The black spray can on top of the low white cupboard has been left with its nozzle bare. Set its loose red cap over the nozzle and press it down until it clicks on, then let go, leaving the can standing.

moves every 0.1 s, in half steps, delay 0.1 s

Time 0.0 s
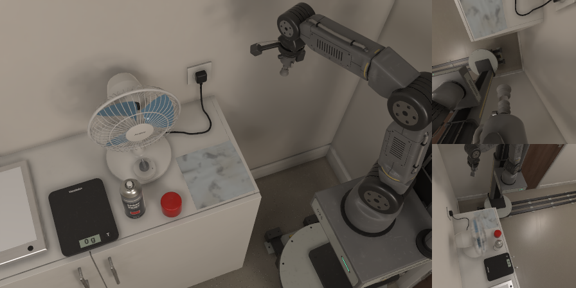C560 R557783473500600500463500593040e616723410

hold
B500495500
B500482500
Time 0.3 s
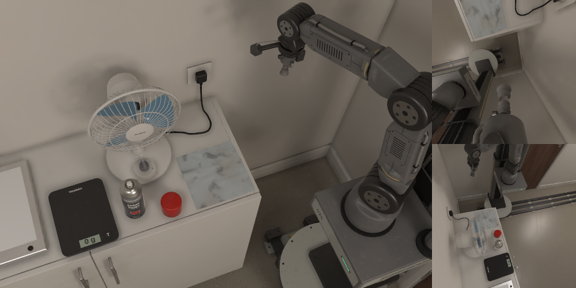C560 R557782474500600500463500593040e616723410

B500467500
B500456500
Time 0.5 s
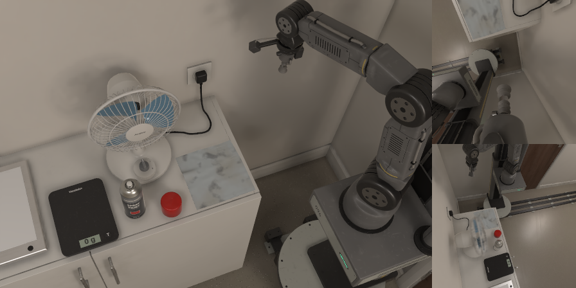C560 R555782480500600500463500593040e614723417

B501453500
B501459500
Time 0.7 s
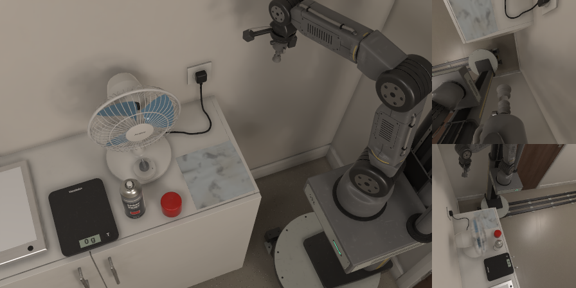C560 R551783490500600500463500593040e609723426

B499473500
hold
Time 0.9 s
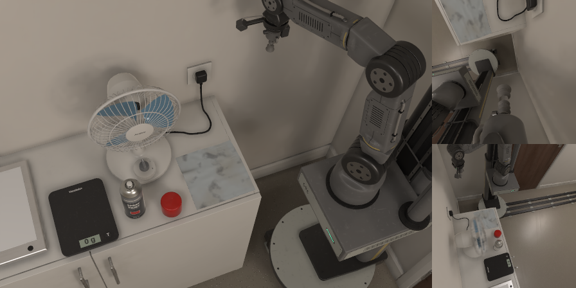C560 R548783497500600500463500593040e607723433

hold
hold
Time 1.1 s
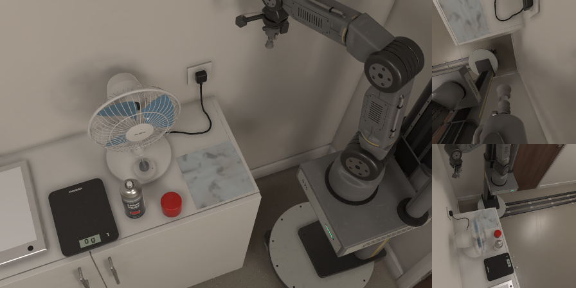C560 R548782496500600500463500593040e607723433

hold
hold
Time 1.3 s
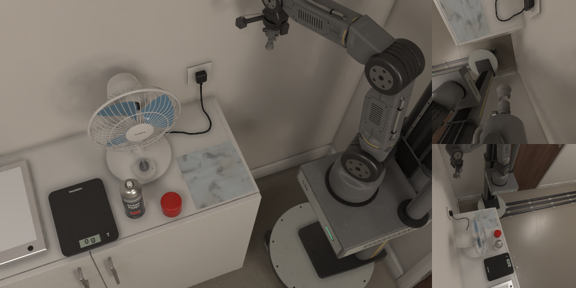C560 R548783497500600500463500593040e607723433

hold
hold
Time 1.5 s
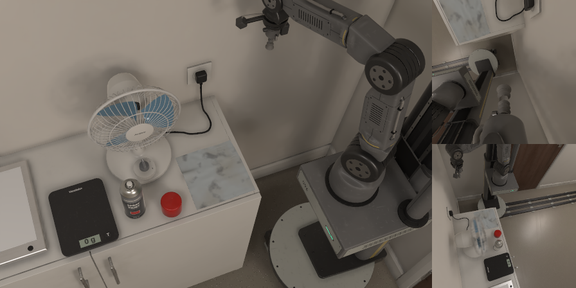C560 R548783496500600500463500593040e607723433

R489512480500506500500
R476524455500510500500
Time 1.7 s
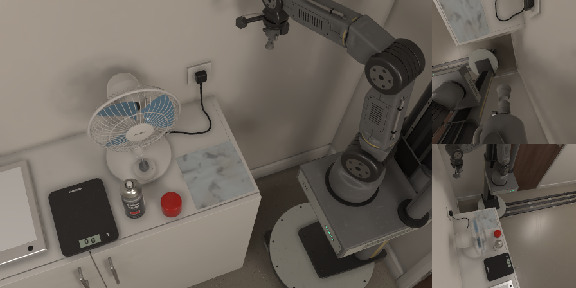C560 R547784495500600500465500594040e607723432

R465534435500514500500
R456544425500518500500
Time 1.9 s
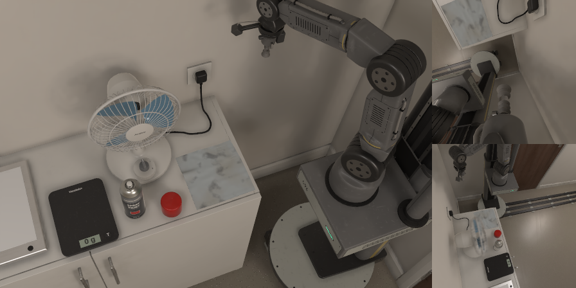C560 R544787488500600500470500595040e608723431

R450546420500518500500
R448546421500518500500
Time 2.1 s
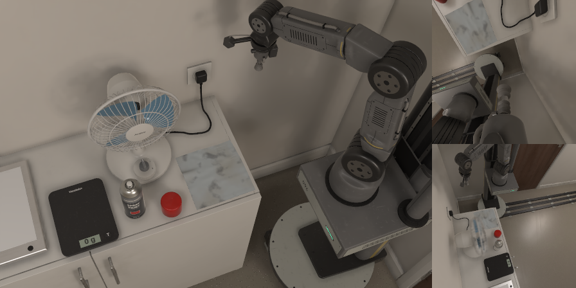C560 R538793479500600500477500597040e608723430

R448546421500518500500
R447546422498518501500
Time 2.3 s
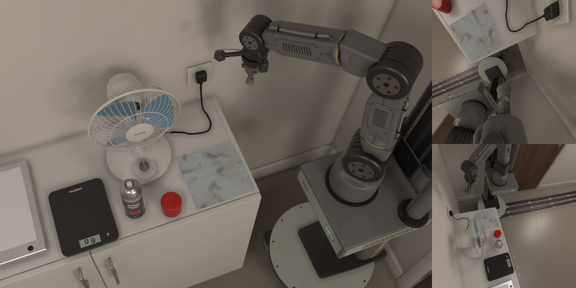C560 R532798470501600500484500599040e605723430

R443546425498518501500
R443546425500518500500
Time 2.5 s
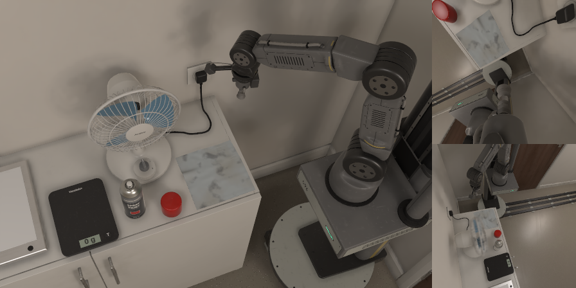C560 R526803462500600500491500600040e602724430

R442546426500518500500
R440546427498518501500
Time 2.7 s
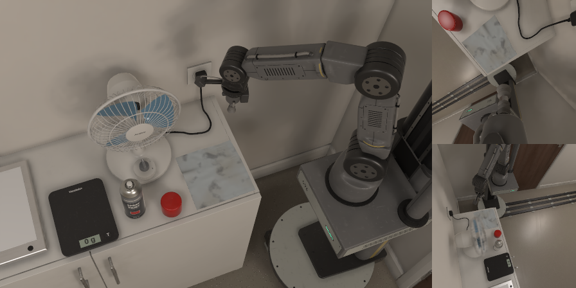C560 R519808453501600500498500600040e596725431

R439548429498518501500
R439548429500518500500
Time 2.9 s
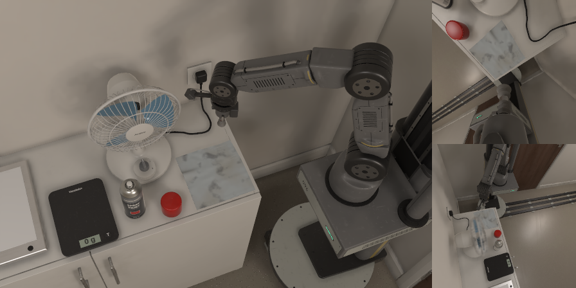C560 R512814445500600500505500600040e590727431

R439548429501518502500
R440550430500518503500
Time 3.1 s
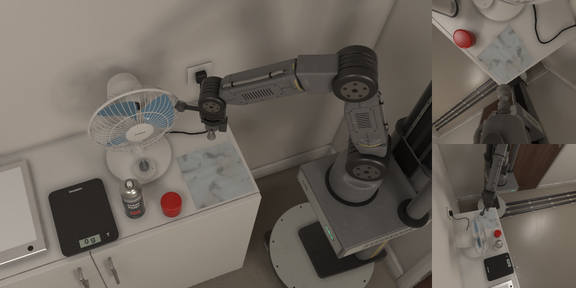C560 R505819437500600500512500599040e583729430

R439550431498518501500
R437550433500518500500
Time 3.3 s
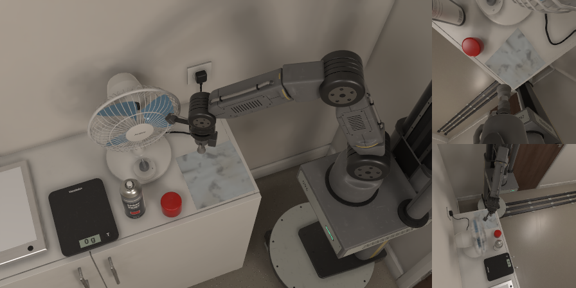C560 R499825429500600500519500598040e575733428

R438554434500518500500
R441556437498518501500
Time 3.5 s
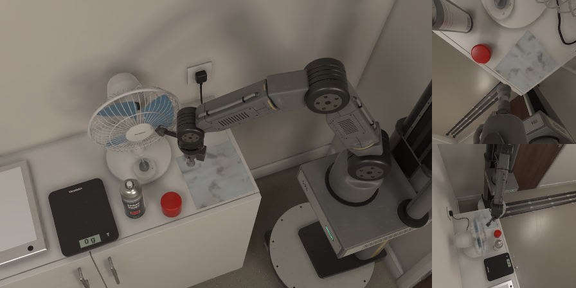C560 R492831422501600500526500597040e567738426

R445556442500518503500
R451556450501518502500
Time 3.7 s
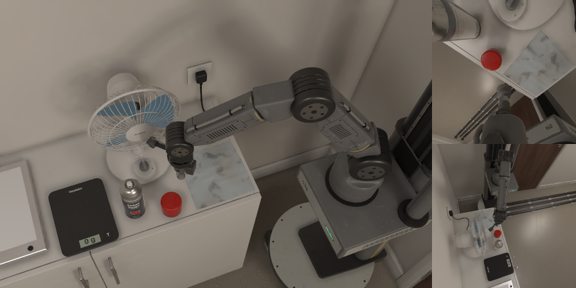C560 R485837415500600500533500595040e560743423

R466550465500516500500
R480540482498512501500
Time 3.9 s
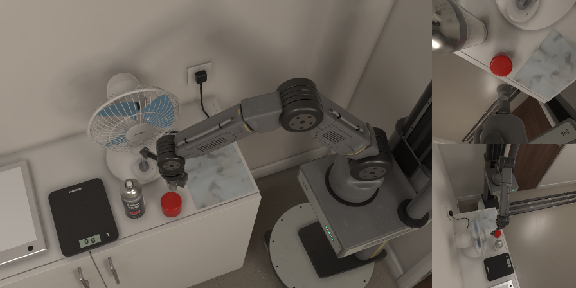C560 R481843411501600500539499592040e555748420

R491522492
R497506497500502500500
